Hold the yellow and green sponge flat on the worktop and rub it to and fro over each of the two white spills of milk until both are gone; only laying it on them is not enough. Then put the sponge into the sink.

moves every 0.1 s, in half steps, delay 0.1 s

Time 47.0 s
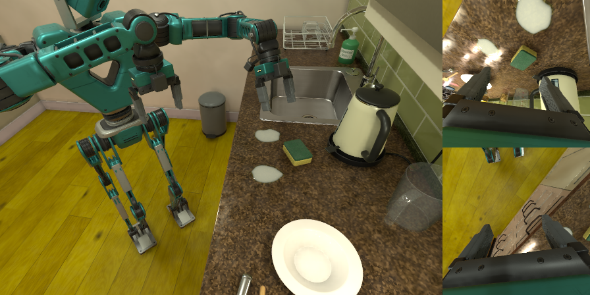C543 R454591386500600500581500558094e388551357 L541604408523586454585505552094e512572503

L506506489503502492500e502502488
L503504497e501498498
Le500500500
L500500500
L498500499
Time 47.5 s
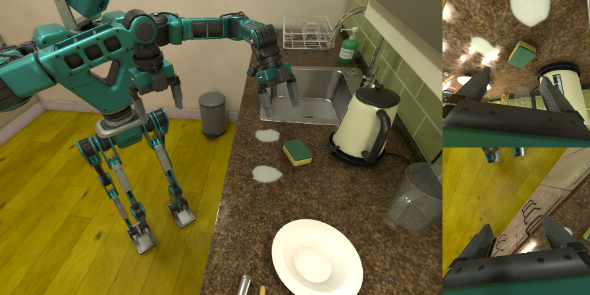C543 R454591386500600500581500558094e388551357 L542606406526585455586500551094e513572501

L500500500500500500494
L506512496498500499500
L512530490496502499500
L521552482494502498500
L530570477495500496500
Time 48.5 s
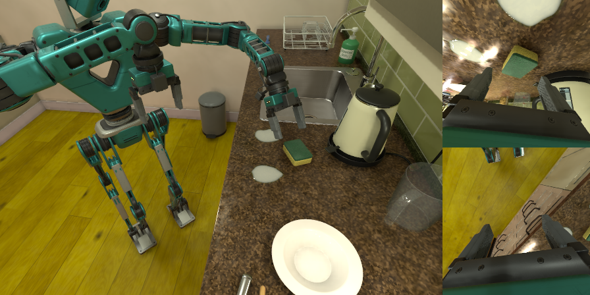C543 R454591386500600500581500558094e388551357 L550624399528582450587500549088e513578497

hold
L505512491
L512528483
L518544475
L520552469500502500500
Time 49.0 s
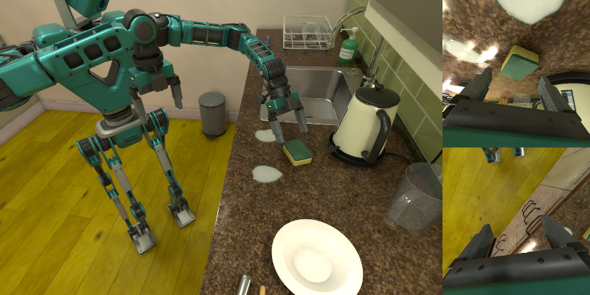C543 R454591386500600500581500558094e388551357 L552628397528582450587500549088e513581493

L517546470
L512534479
L506518489
hold
hold
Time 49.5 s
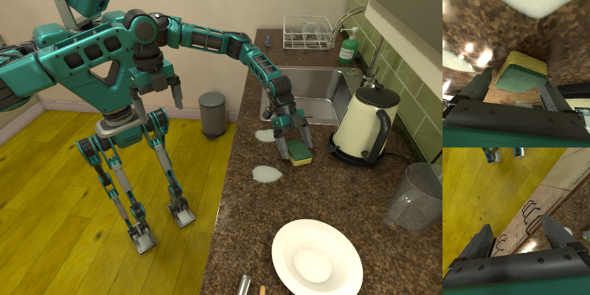C543 R454591386500600500581500558094e388551357 L555638391528582450587500549088e512584486

hold
L500500500500500500460
L500500500500500500460
L500500500500500500460
L500500500500500500460
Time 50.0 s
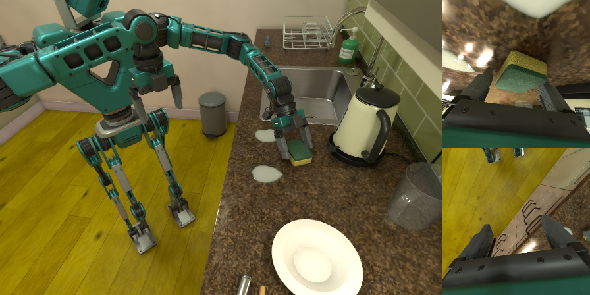C543 R454591386500600500581500558094e388551357 L555638391528582450587500549076e512584486

L500500500500500500460
L500500500500500500490
L500500500500500500490
L500502500500500500490
L500502500500500500490
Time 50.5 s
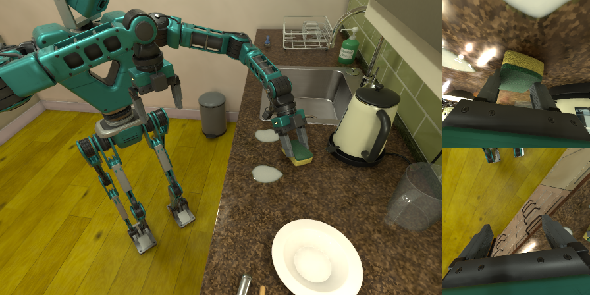C543 R454591386500600500581500558094e388551357 L555637391528582450587500549048e512584487

L499502502500500500490
L500502500500500500490
L500504500500500500490
L500504500500500500490
L501504503502500501494
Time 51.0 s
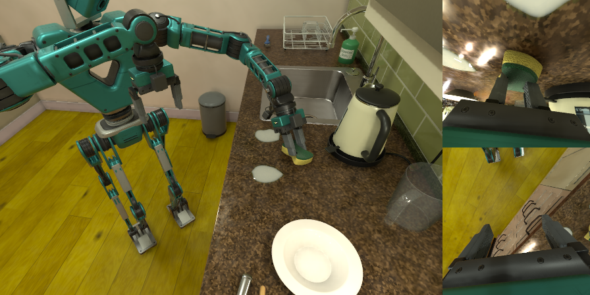C543 R454591386500600500581500558094e388551357 L555637391528581449587500548028e512584487

hold
L500506500
L494496498
L486478493500498500500
L466466481500498500496
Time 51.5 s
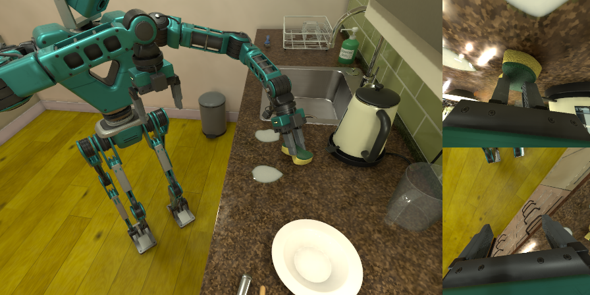C543 R454591386500600500581500558094e388551357 L554636391528582450587500549026e512584487

L442464466500498500509
L433482461
L459498477
hold
hold
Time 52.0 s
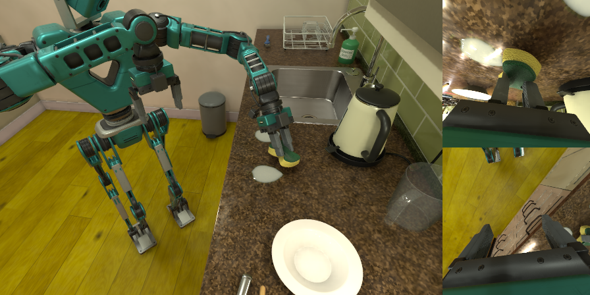C543 R454591386500600500581500558094e388551357 L542631384529582450587500550027e513583484

L472530483500498500497
L447556470
L459542477500498500500
L485516495
hold
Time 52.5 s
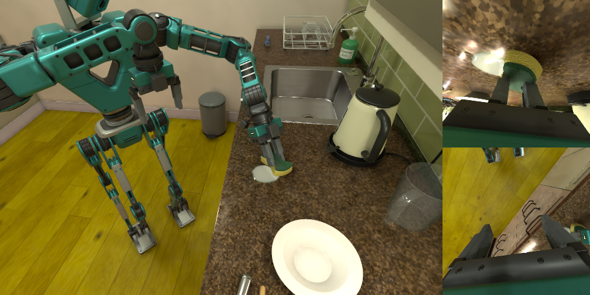C543 R454590386500600500581500558094e388551357 L535637380531581450586499551027e511587480

hold
hold
hold
L479512488
L459514477
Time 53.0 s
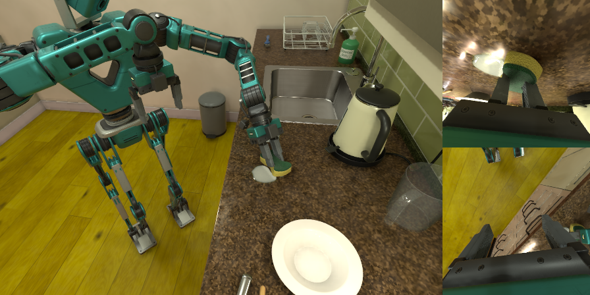C543 R454591386500600500581500558094e388551357 L535638380530581450586499552027e511587479

L436512464
L422512457
L430510460
L449510471
L488510493
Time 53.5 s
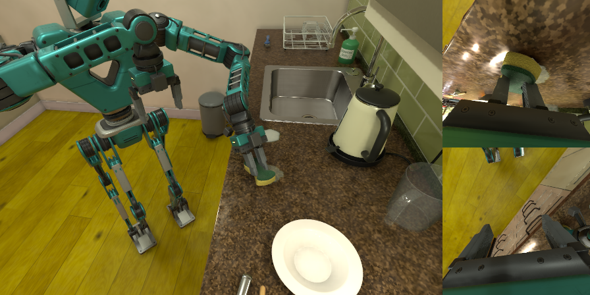C543 R454591386500600500581500558094e388551357 L519638370530581450586499551027e509590470

L524510515
L556510533
L579510546
L573510544
L552510532
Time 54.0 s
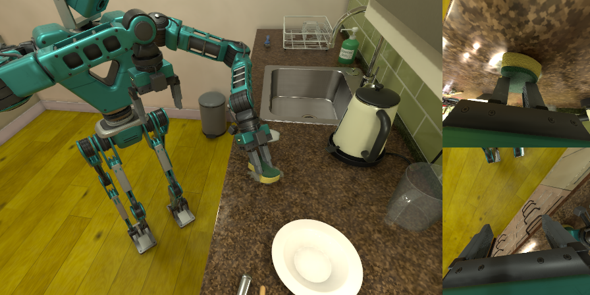C543 R454590386500600500581500558094e388551357 L530638376529581449586501551027e511588478

L516510508
L481510487
L448510468
L425510456
L430510460
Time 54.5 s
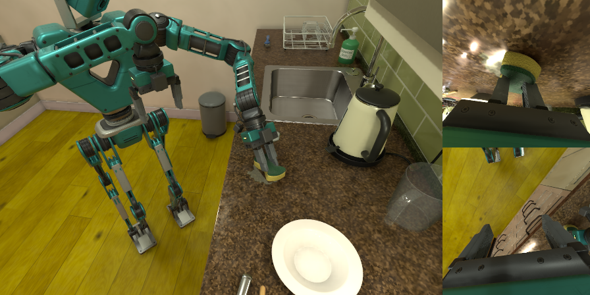C543 R454591386500600500581500558094e388551357 L526638374530581450586500551027e510589473

L451510471
L489510494
L523510513
L556510533
L579510546
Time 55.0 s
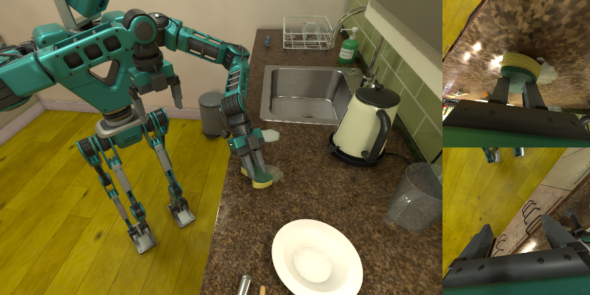C543 R454590386500600500581500558094e388551357 L522638370529581450586500551027e510589473

L573510544
L552510532
L516510510
L481510489
L447510470
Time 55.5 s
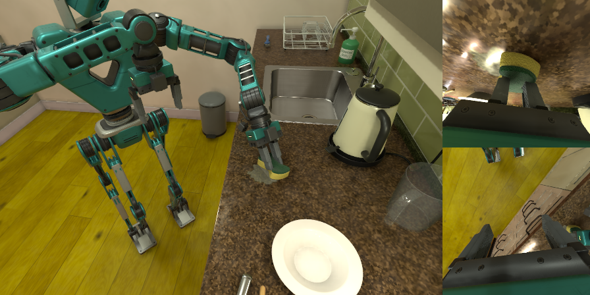C543 R454590386500600500581500558094e388551357 L533638377529581450586500551027e511588477

L425510456
L430510460
L448506473
L471492498
L490478522
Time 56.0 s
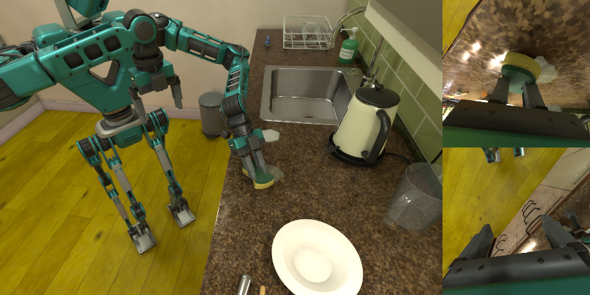C543 R454591386500600500581500558094e388551357 L518638368530581450586500551027e509589469

L505472555
L513472581
L515484595
L514496597
L513502598
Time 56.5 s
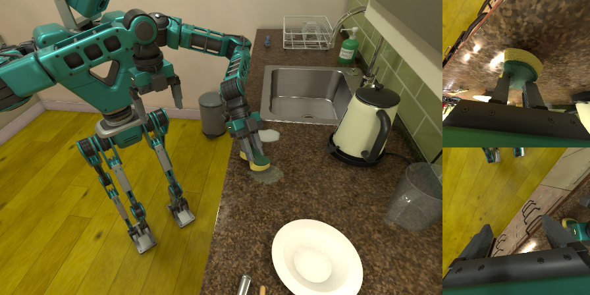C543 R454591386500600500581500558094e388551357 L520632387530582450586500551027e512584491

L516502597
L513508592
L511518581
L508528560
L505532538
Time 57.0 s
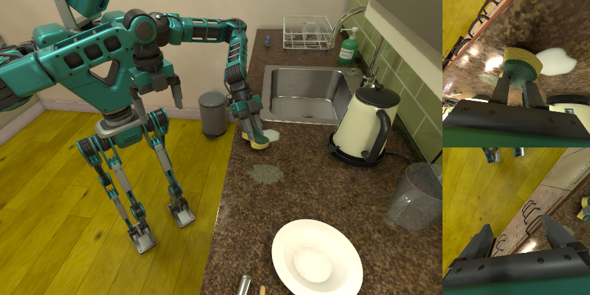C543 R454591386500600500581500558094e388551357 L524635412529582450586500551027e509576513

L504522518
hold
hold
L501510504
L504510506
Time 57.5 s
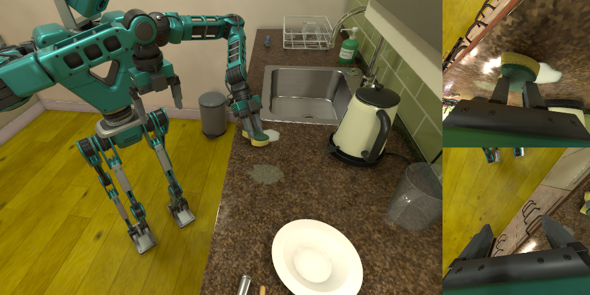C543 R454591386500600500581500558094e388551357 L524637415529581449586500551027e508575514

L520512516
L539514527
L562514540
L580512548
L573512544
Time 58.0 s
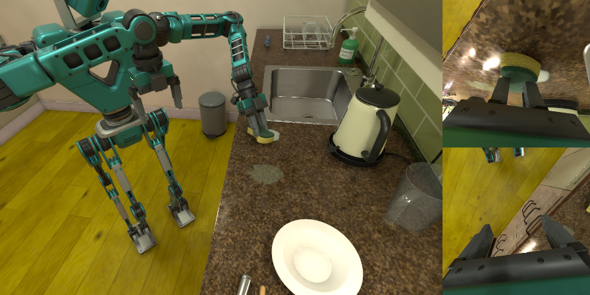C543 R454590386500600500581500558094e388551357 L533638421529581449586501551027e506572519

L553512530
L514510507
L478510485
L445512463
L423510449
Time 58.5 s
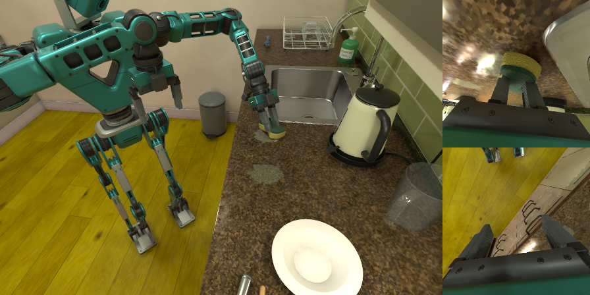C543 R454591386500600500581500558094e388551357 L538638423530581450586500551027e506572518

L429508455
L450510467
L489510490
L524508511
L557508529
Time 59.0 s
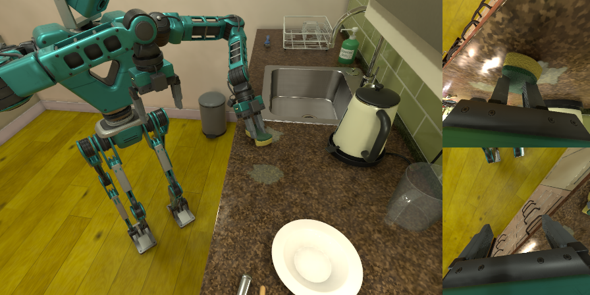C543 R454590386500600500581500558094e388551357 L527638416530581450586500551027e508575515

L580510542
L575510540
L554510528
L515510505
L478510484
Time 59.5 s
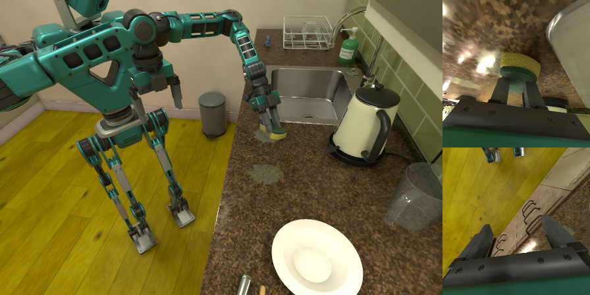C543 R454590386500600500581500558094e388551357 L542638424529581449586501551027e506572519

L445510463
L423510449
L430508453
L450508467
L487508489
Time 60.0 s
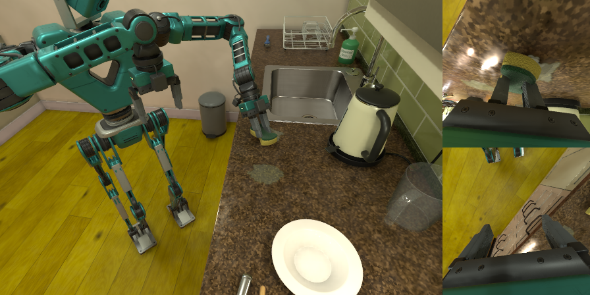C543 R454591386500600500581500558094e388551357 L529638414530581450586499551027e508577513

L524510511
L557510531
L579510546
L573510544
L553510534
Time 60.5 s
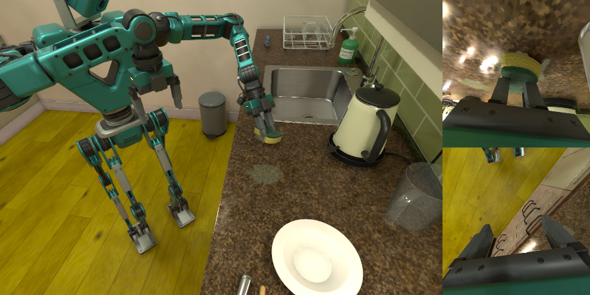C543 R454590386500600500581500558094e388551357 L539638420529581449586501551027e507574517

L529510519
L514510509
hold
hold
L509492510504494501500
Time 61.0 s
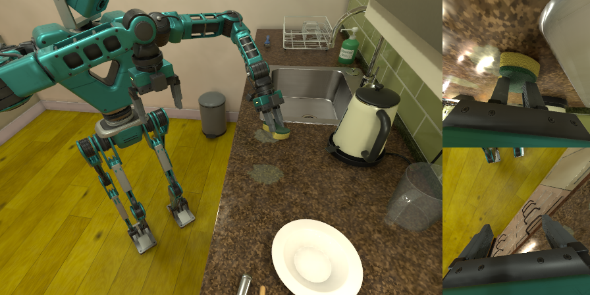C543 R454590386500600500581500558094e388551357 L544638423529581449586501551027e507573518

L517472517504486501500
L529448525504480501500
L542432537501474503500
L557446555501470503500
L571468568503470503500
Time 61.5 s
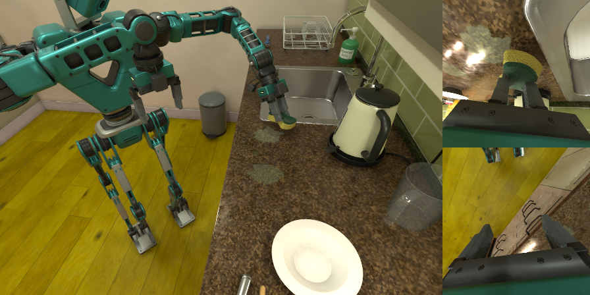C543 R454591386500600500581500558094e388551357 L552626431536583457576501565027e505568522

L575488574503470503500
L577496575502470501500
L576502577502470501500
L578508577501470503500
L577516575501470503500
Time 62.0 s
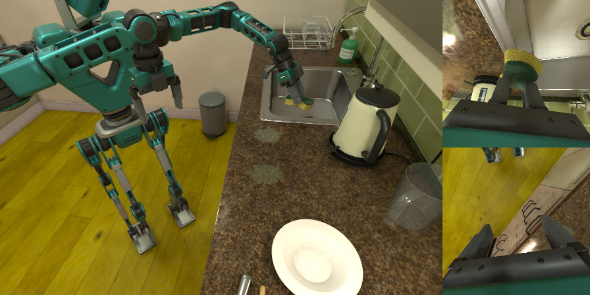C543 R454591386500600500581500558094e388551357 L573624452544585470554501584027e503566525

L571528568501468503500
L555554558504468501500
L540578542504470501500
L522594523502470501500e516526468
L507602511502472501500e516532461
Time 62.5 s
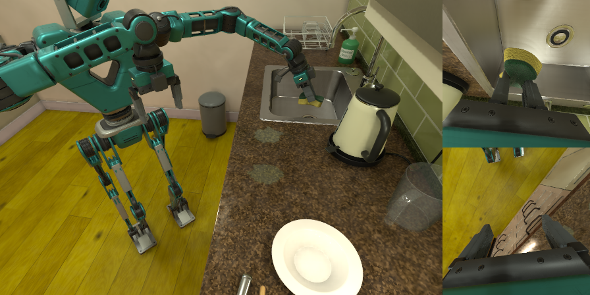C543 R454591386500600500581500558094e388551357 L589638468549586486527501596027e507572518

L499602502502482501500
L497608501
L501600498500498500500
L498592499
L498570499
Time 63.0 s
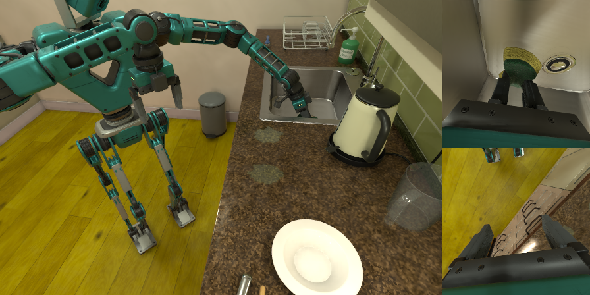C543 R454591386500600500581500558094e388551357 L589667468549587492516500599027e508585507

L500550500
L500538500
L498528499
L497518501
hold
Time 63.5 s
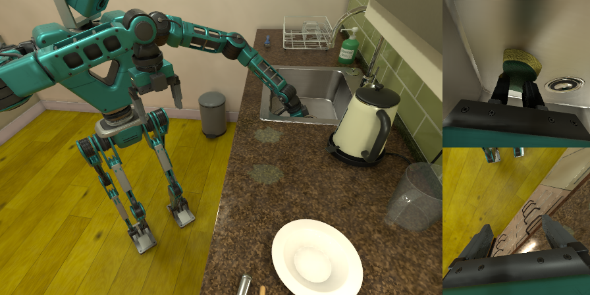C543 R454590386500600500581500558094e388551357 L589678468550586492516500599027e508590503

hold
hold
L498506499500500500540
L498502499500500500540
L500500500501500503540
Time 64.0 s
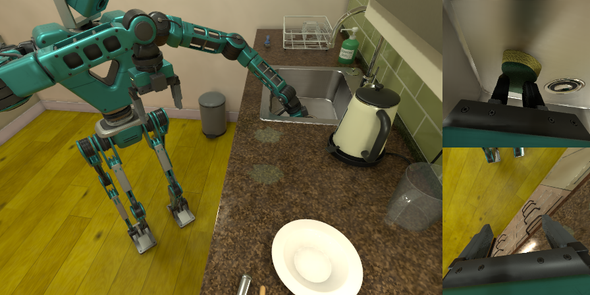C543 R454591386500600500581500558094e388551357 L589678468550586492516500599035e508590503

L500498500501500503537
L500496500
L500492500
L500476500
L500454500
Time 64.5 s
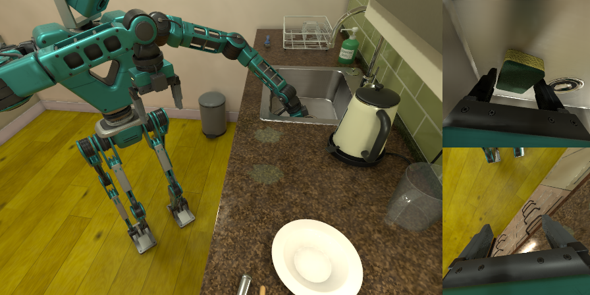C543 R454591386500600500581500558094e388551357 L589677468549587492516500599079e508589504

L500426500
L500406500
L500394500
L500392500
L500392500
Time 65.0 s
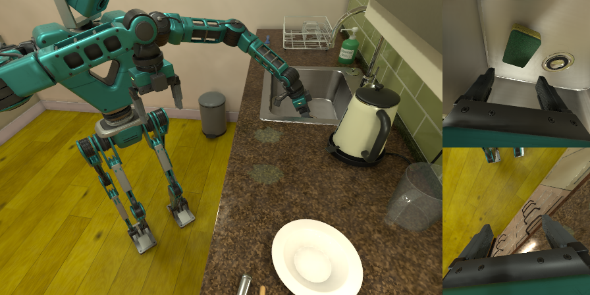C543 R454591386500600500581500558094e388551357 L589653468549587492516500599079e508576515

L496392501
L482398502
L469408504
L463432503
L467460503
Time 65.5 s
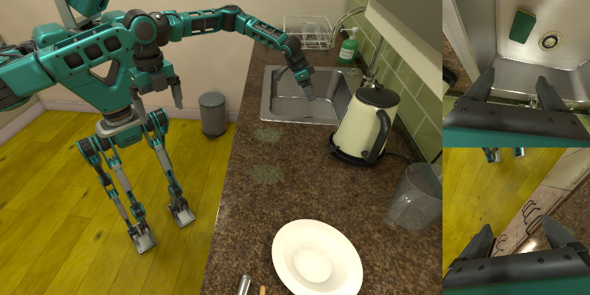C543 R454591386500600500581500558094e388551357 L584625469549587492516500599079e504566524

L480482501
hold
hold
hold
hold
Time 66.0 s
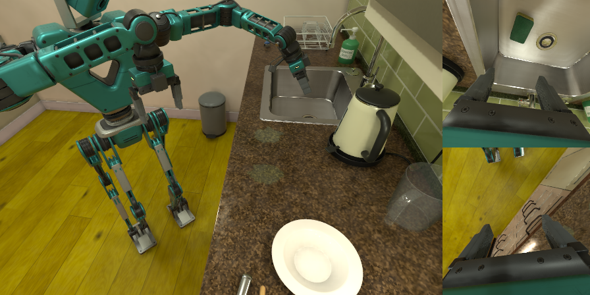C543 R454591386500600500581500558094e388551357 L580622469549587492516500599079e502565526

hold
hold
hold
hold
hold
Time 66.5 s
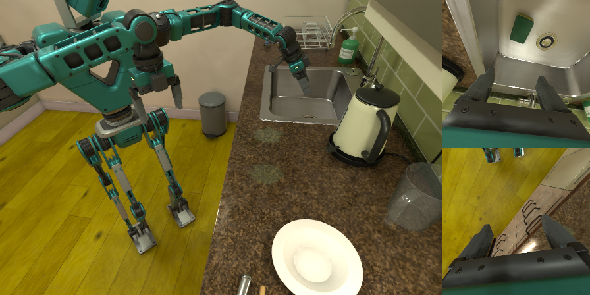C543 R454591386500600500581500558094e388551357 L580622469549587492516500599079e502565526

hold
hold
hold
hold
hold
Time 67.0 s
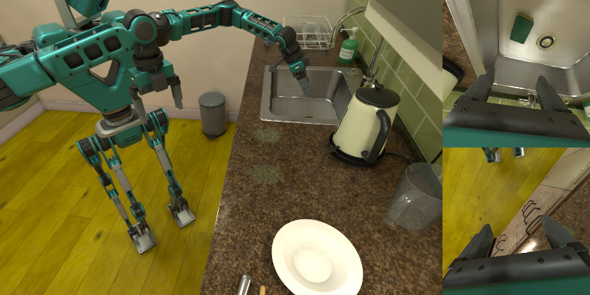C543 R454591386500600500581500558094e388551357 L580622469549587492516500599079e502565526

hold
hold
hold
hold
hold
